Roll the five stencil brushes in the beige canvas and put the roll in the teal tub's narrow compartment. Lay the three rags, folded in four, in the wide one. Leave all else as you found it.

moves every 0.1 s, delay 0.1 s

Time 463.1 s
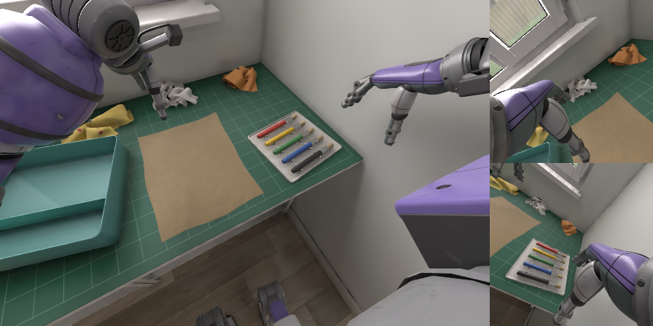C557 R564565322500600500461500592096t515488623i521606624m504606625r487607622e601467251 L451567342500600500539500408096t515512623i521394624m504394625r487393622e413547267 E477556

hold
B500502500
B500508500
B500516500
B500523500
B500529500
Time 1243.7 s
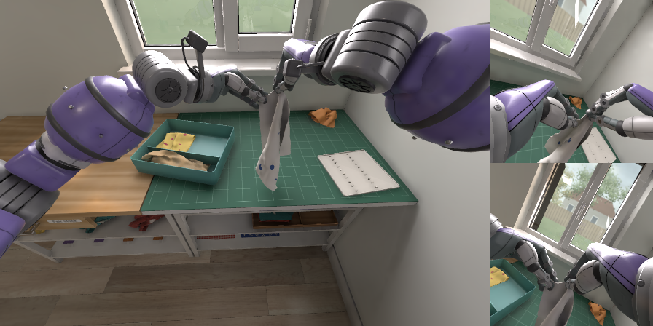C545 R518544353478585547491450586000t515543624i521550626m504548626r488547622e598537281 L509550354588547500500500400000t513458625i521451625m503450626r487452622e411558287 E502545

hold
hold
Lm502510495
hold
hold
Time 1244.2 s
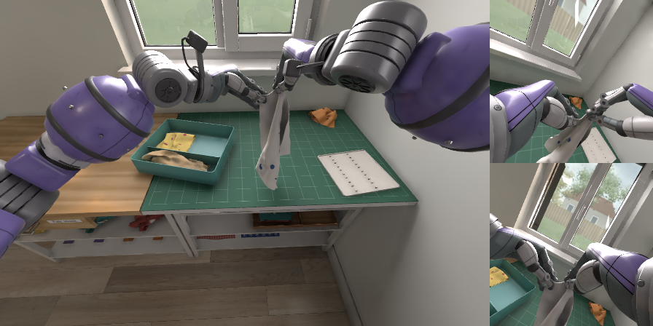C545 R518544353478585547491450586000t515543624i521550626m504548626r488547622e598537281 L509550354588547500500500400000t513458625i522451625m503450625r487452622e411558287 E502545

hold
hold
hold
hold
hold
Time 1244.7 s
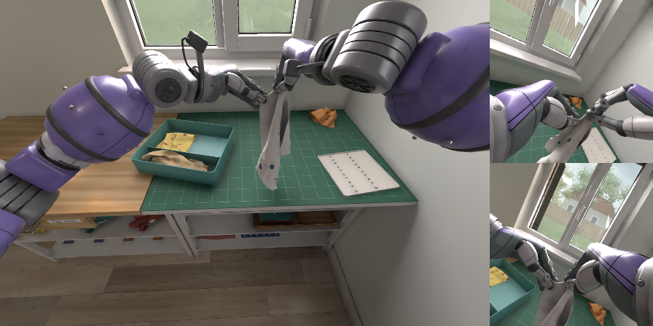C545 R518544353478585547491450586000t515543624i521550626m504548626r488547622e598537281 L509550354588547500500500400000t513458625i522451625m503450625r487452622e411558287 E502545

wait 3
R501499500t501510496i500494497m500499498r499504501
R502498500t500494499i500508500m500512500r499514501
R502497500t500481501i501517501m500518500r499526502
R502497500t501479501i500518500m500521500r500517500
R502498500t500484501i500515500m500513500r501507498
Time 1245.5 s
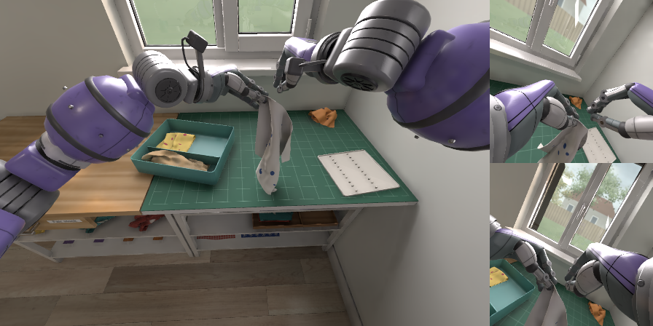C545 R518543353478585547491450586005t515537623i521557626m504558625r486561623e599537281 L509550354588547500500500400000t513458625i522451625m503450625r487452622e411558287 E502545

Rm500507500r501504498
R501499500m500503500
hold
hold
hold
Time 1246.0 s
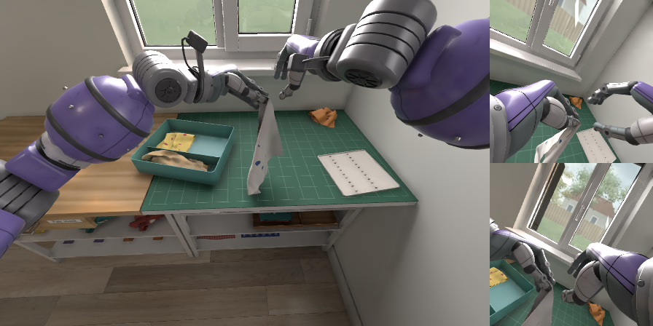C545 R519542353478585547491450586036t515521624i521572626m504572625r487572621e599537280 L509550354588547500500500400000t513458625i522451625m503450625r487452622e411558287 E502545

hold
R504503500499500503500 L499498500501499502500
R508506500498500506500 L498495501502499504500
R514511501497499510500 L497492501503499507500
R518514502495499513500 L496490500503499509500
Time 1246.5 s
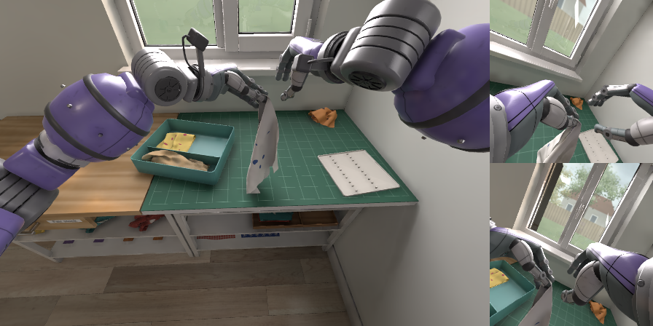C545 R521543353475585546493451587036t515521624i521572626m504572625r487573621e601538279 L508550355587549502501502400000t513458625i522451625m503450625r487452622e411557287 E502545

R520516502494499515500 L496489500504499511500
R520516501495499515500 L495489501504499511500e499481506
R520516501495499515500 L496489501504498510500
R520516502495499514500 L496489500504498510500
R518516502495499514500 L496489500505499511500
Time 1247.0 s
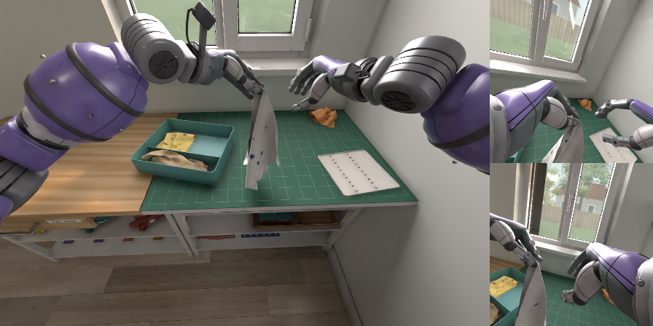C545 R529551353453580538503459591036t515521624i521572626m504572625r487573621e609544268 L505545355577564508503509400000t513458625i522451625m503451625r487452622e411549290 E502545

R515518501495499515500 L497489501504499511500
R512520500495499515500e508504484 L498490501504499511500
R509521500495499515500 L499490500504499510500
R506522499495499515500 L500490500504498510500
R504524499494499515500 L501492501504498511500
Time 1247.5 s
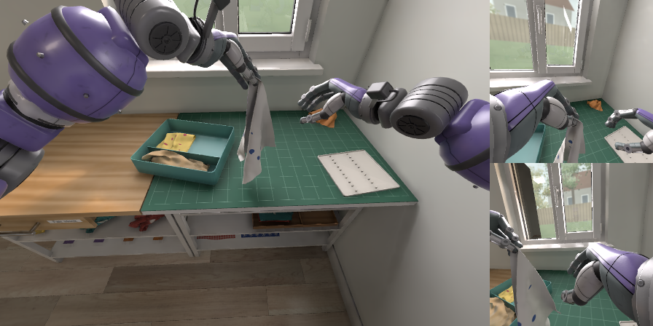C545 R536560353432567530511469594036t515521624i521572626m504572625r487573621e614547259 L503540356563576515502517401000t513457625i522451625m503451625r487452622e413541293 E502545

R503523499494499514500 L501491501505499511500
R503524499495499514500 L501491501505499510500
R502525498495499515500 L500491500504498510500
R502523498495499515500 L500491500504498510500
R503521499495499513500 L501492500504499510500
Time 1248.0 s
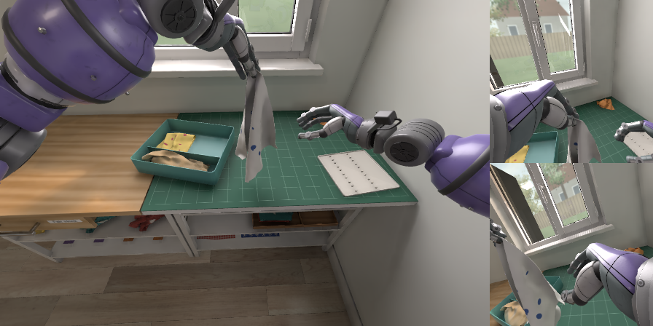C545 R537572352416549522515482597036t515521624i521572626m504572625r487573621e615551256 L503536356548585523502525403000t513457624i522451625m503451625r487453622e417535296 E502545

R503519500495500511500 L501493501503499509500
R502519500495500511500 L501493501503499508500
R502521499496499513500 L501492500504499509500
R503521498496499513500 L500492500504499509500
R502518498496499511500 L500494500503499507500
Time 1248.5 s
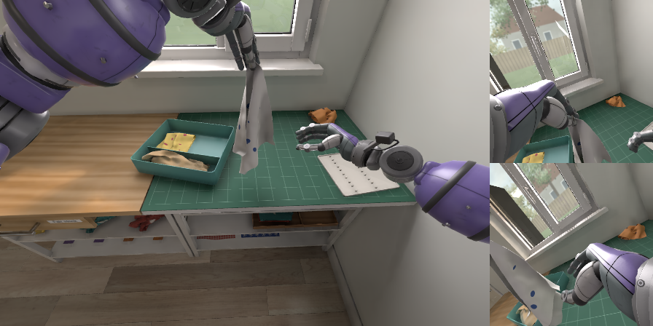C545 R538582352407531518517494598036t515521624i521572626m504572625r487573621e611563253 L503532357533590529499531405000t513457624i522451625m503451625r487453622e421529298 E502545

R501510499498500507500 L500496501502499505500
R500506499499500504500
hold
R500500500
hold
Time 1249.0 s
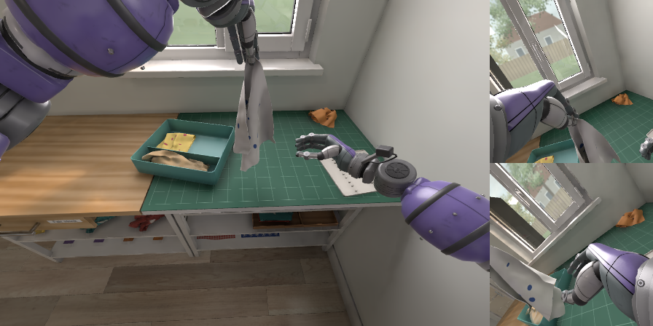C545 R538587351403521516517500599036t515521624i521572626m504572625r487573621e607574250 L503530357525591533497534406000t513457624i522451625m503450625r487453622e423526298 E502545

hold
hold
hold
hold
hold
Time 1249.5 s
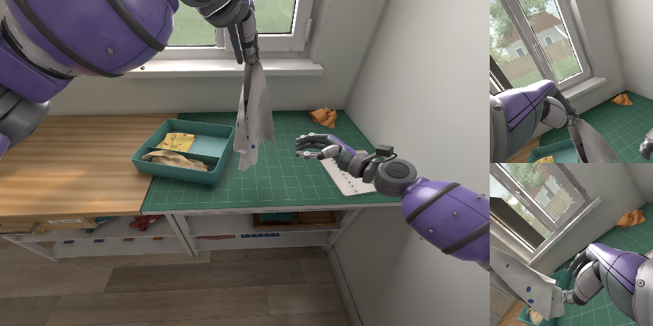C545 R538587351404521516517500599036t515521624i521572626m504572625r487573621e607573250 L503530357525591533497534406000t513457624i522451625m503450625r487453622e423526298 E502545

hold
hold
hold
hold
hold
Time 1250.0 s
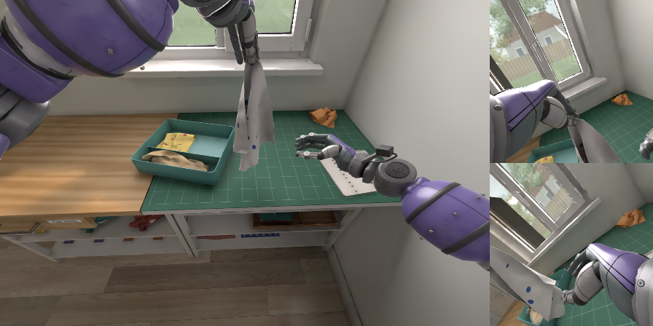C545 R538587351404521516517500599036t515521624i521572626m504572625r487573621e607573250 L503530357525591533497534406000t513457624i522451625m503450625r487453622e423526298 E502545

hold
hold
hold
hold
R499500500500503500500t500501500i500499500m500499500r500499500
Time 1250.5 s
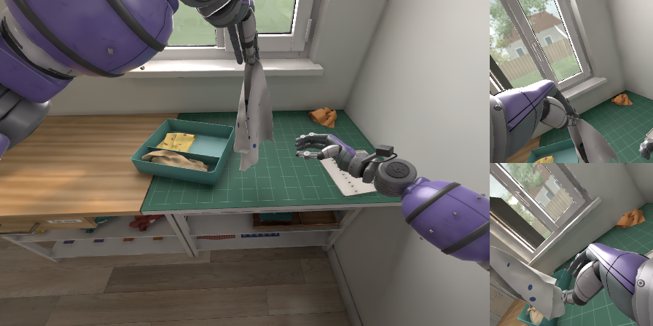C545 R538587351404521516517500599036t515521624i521572626m504572625r487573621e607573250 L503530357525591533497534406000t513457624i522451625m503450625r487453622e423526298 E502545

R497500499500506500500
R494499497501509500500
R491499496501511501500
R491498496501512502500
R494498496501514502500
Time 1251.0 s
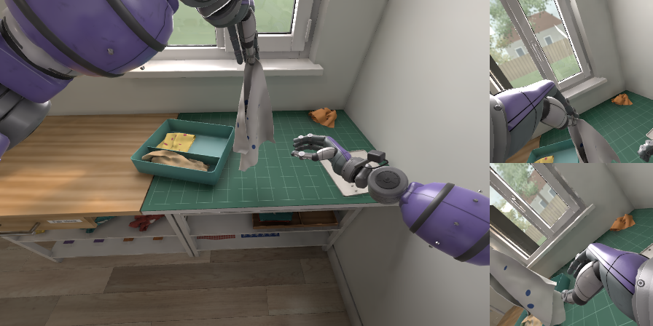C545 R535586351407519530530499595034t515522624i521571626m504571625r487572621e611567251 L503530357525591533497534406000t513457624i522451625m503450625r487453622e423526298 E502545

R495500496500514501500
R493502495500514501500
R491501496500513501500
R491500496500513501500
R492499497501513501500
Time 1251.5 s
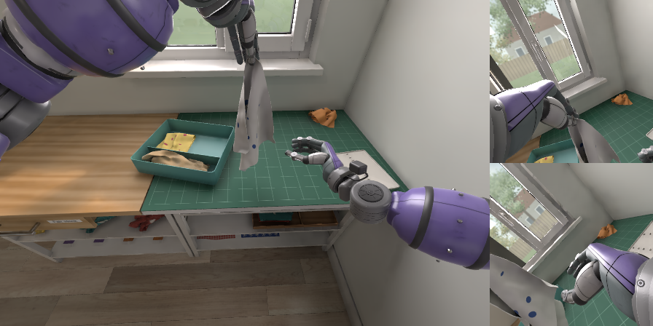C545 R532586350416517552552500585034t515522624i521571626m504571625r487572621e612558257 L503530357525591533497534406000t513457624i522451625m503450625r487453622e423526298 E502545

R491500496501513501500
R491500497501513501500
R491499497501513501500
R491499499500513501500
R490499501500511501500
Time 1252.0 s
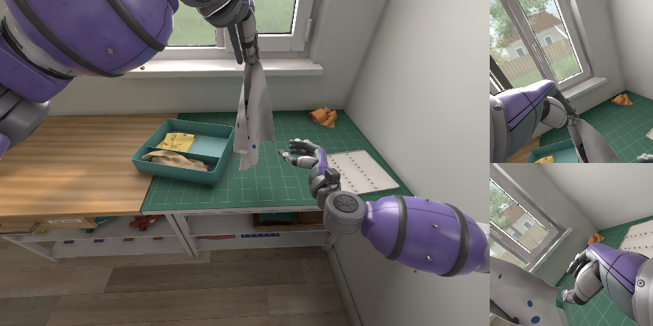C545 R529585348430515570571499570034t515522624i521571626m504571625r487572621e607564261 L503530357525591533497534406000t513457624i522451625m503450625r487453622e423526298 E502545

R490500506
R490500510501502500500
R490499512
R489500512
R489500512
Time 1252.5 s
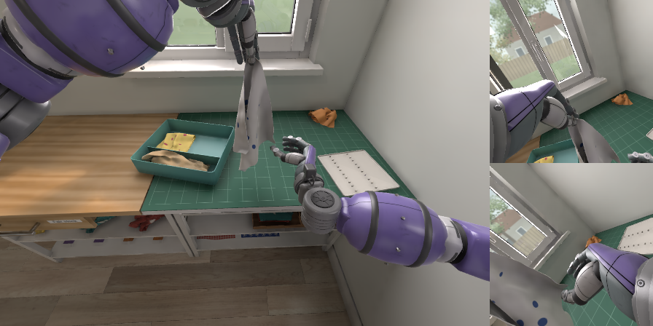C545 R524585353436514576576499565034t515522624i521571626m504571625r487572621e599569267 L503530357525591533497534406000t513457624i522451625m503450625r487453622e423526298 E502545

R490500512
R492499510
R494500507
R497500504
hold
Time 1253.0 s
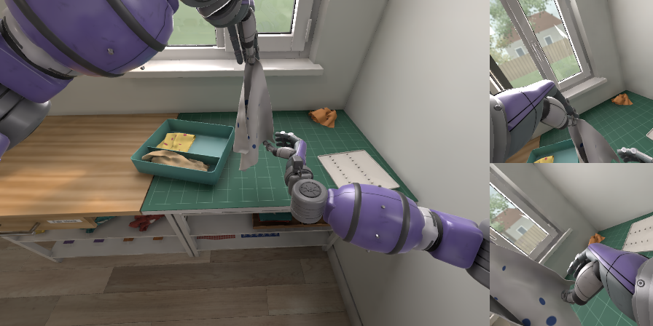C545 R519585358436514575576499565034t515522624i521571626m504571625r487572621e595570271 L503530357525591533497534406000t513457624i522451625m503450625r487453622e423526298 E502545

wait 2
Rt500505500i500494500m500495500r500496500
hold
R500500501i500494500m500495500r500496500
Rt500504500i500494500m500495500r500496500
Rt500504500i500494500m500495500r500496500
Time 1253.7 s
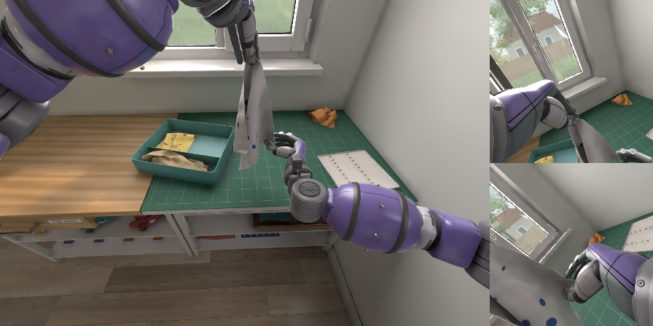C545 R519585358436514575576499565024t515527624i521565626m504567625r487568621e594570271 L503530357525591533497534406000t513457624i522451625m503450625r487453622e423526298 E502545

Rt500504500i500493500m500495500r500496500
Rt500504500i500493500m500495500r500496500
Rt500504500i500493499m500495500r500496500
Rt500504500i500493499m500495500r500496500
Rt500504500m500495500r500496500
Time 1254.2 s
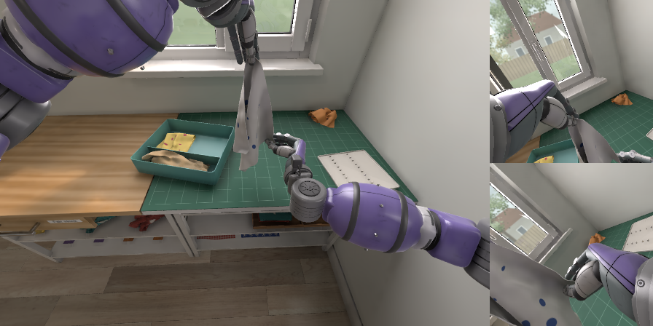C545 R519585358436514575576499565010t515532624i521555626m504559625r487561621e594570271 L503530357525591533497534406000t513457624i522451625m503450625r487453622e423526298 E502545

Rt500504500m500495500r500496500
Rt500505500i500498500m500495500r500496500
Rt500505500i500496500m500495500r500495500
Rt500505500m500494500r500495500
Rt500507500r500495500
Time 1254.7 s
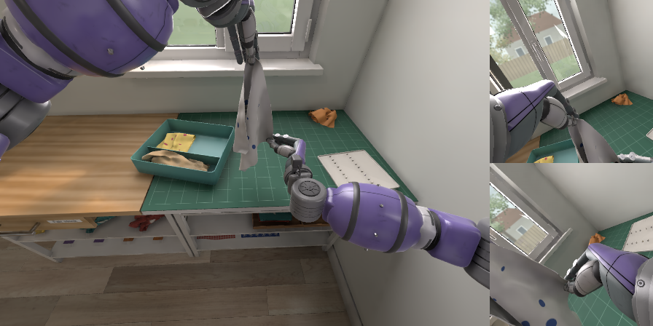C545 R519585358436514575576499565000t515537625i522551626m504551626r487555621e594570271 L503530357525591533497534406000t513457624i522451625m503450625r487453622e423526298 E502545

Rm500499499r500494500
Rt501512496i499493497m500497498r500495500
Rt502519493i498489496m501494497
Rt502523491i498487495m501493497
hold
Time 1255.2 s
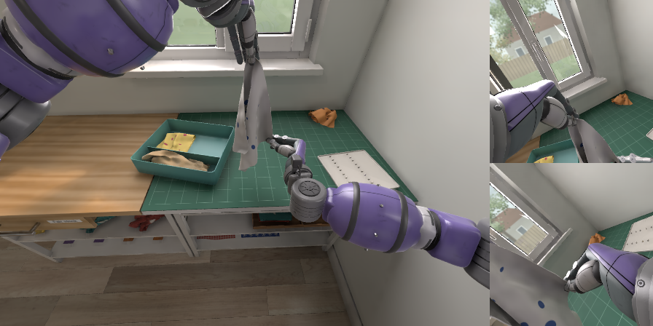C545 R519585358436514575576499565000t514538626i521549625m504548625r487547622e594570271 L503530357525591533497534406000t513457624i522451625m503450625r487453622e423526298 E502545

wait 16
R501500500500497500500
R503499499500493500500 L500501499
R505498499500489500500 L500502499500501500500
R505498499500486500500 L500502499
R505498500500484500500 L500502500500501499500
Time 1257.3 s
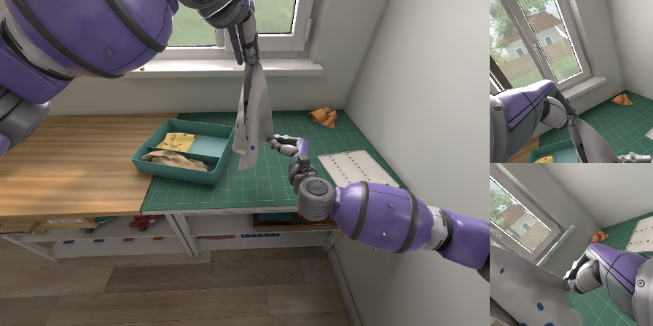C545 R520585358429514570570499571000t515539625i523548625m504547625r487547621e598568269 L503531357525591532497534406000t513457624i522451625m503450625r487453622e423526298 E502545

R506498500500484500500 L500502500
R506498499500484500500 L500503499
R506498499499484500500 L500503499500501500500
R505498499499484500500
R505497500500483500500 L499502500500501499500
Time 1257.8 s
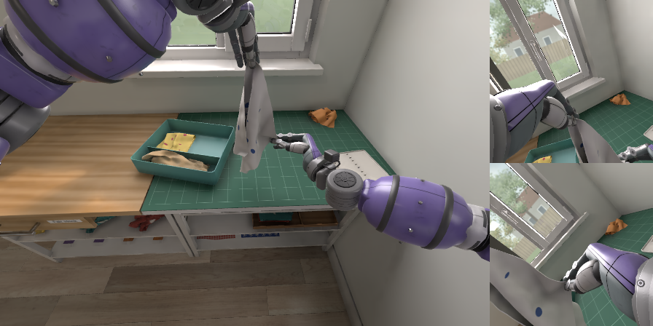C545 R522584357413514547547500588000t515539625i523548625m504548626r487547621e605562265 L503532357527591532496534406000t513457624i522451625m503450625r487453622e422527298 E502545

R504498500500483500500 L500502499
R504498500500484500500 L500502499500501499500
R504499500500484500500 L500502499
R505500499499484500500 L500503499
R506500499500484500500e482525499 L500503499500501500500e497499499
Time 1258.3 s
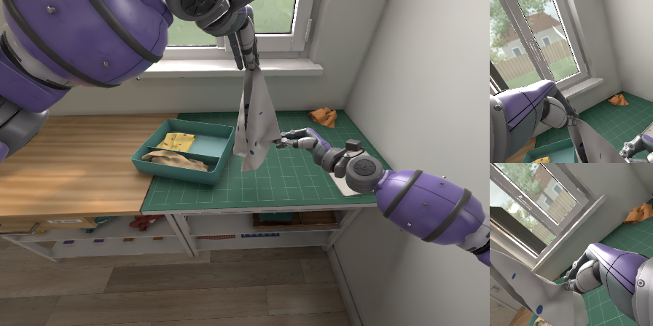C545 R524583356403514520520500598000t515540625i523548625m504548626r487547621e604571259 L503533356528590532495535406000t513457624i522451625m503450625r487453622e421529298 E502545

R505497500501485500500e485514506
R503498500500487500500 L499501500
R502497500500491500500 L500501500500501499500
R501499499500495500500 L500501500
hold
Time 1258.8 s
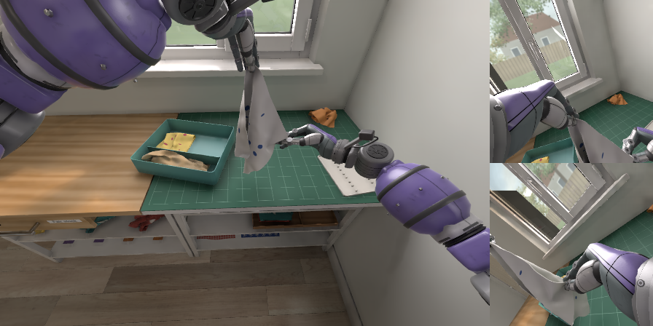C545 R526582355401514496496500600000t514540625i523548625m504548626r487547621e597577261 L503534356529590532494535406000t513457624i522451625m503450625r487453622e420528297 E502545

R499500500
hold
hold
hold
Re492510498
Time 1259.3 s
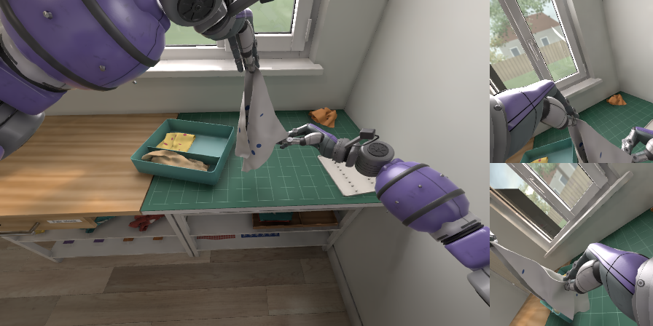C545 R526582354401514494494500600000t514540625i523548625m504548626r487547621e597577262 L503534356530590531494535406000t513457624i522451625m503450625r487453622e420529297 E502545

Re485518496
Re480522496
R500499500e479520497
Re476520498
Re474519499
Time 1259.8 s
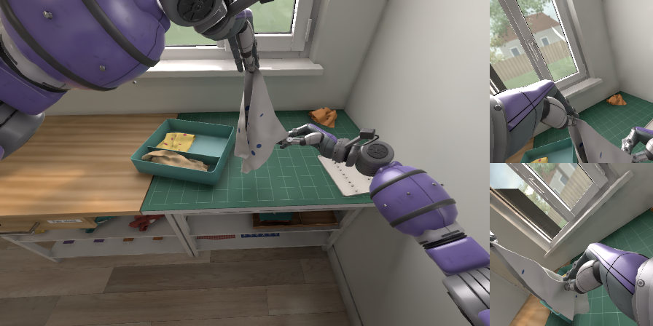C545 R526582354401514494494500600000t514540625i523548625m504548626r487547621e590585260 L503534356530590531494535406000t513457624i522451625m503450625r487453622e420529297 E502545

Re473518500
Re480512500
hold
R500500500
hold
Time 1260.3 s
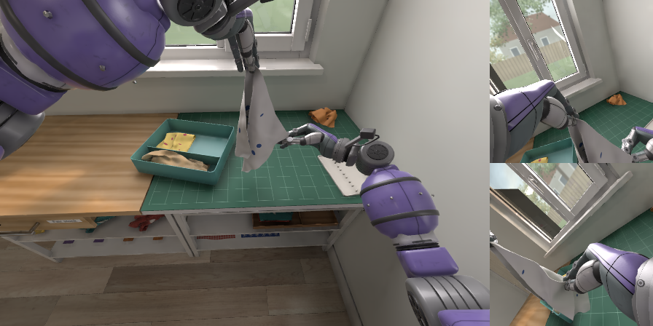C545 R526582354401514495494500600000t514540625i523548625m504548626r487547621e579592260 L503534356530590531494535406000t513457624i522451625m503450625r487453622e420529297 E502545

hold
hold
hold
hold
hold
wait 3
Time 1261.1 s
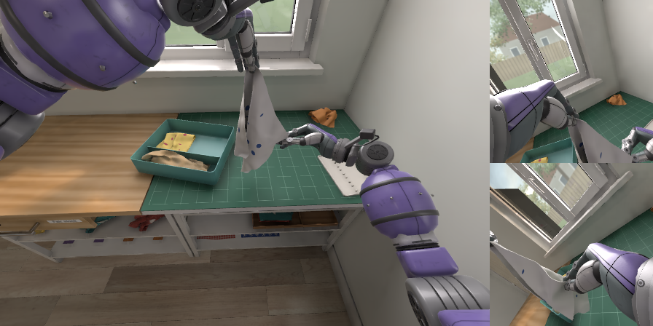C545 R526582354401514494494500600000t514540625i523548625m504548626r487547621e579592260 L503534356530590531494535406000t513457624i522451625m503450625r487453622e420529297 E502545

hold
hold
hold
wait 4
R502498499501499498500 L499502498499500500500
R503495497502499495500 L498504497
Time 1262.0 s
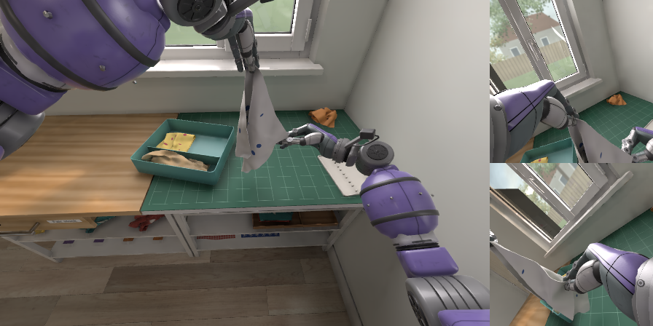C545 R526582354401514494494500600000t514540625i523548625m504548626r487547621e579592260 L503534356530590531494535406000t513457624i522451625m503450625r487453622e420529297 E502545

R505492496503498491500 L497506495499500500500
R507490494505497488500 L496507494499501500500
R508490494505497487500 L495508493498501499500
R507490494505497488500 L495508493498501499500
R507489494505497488500 L496508493498501499500
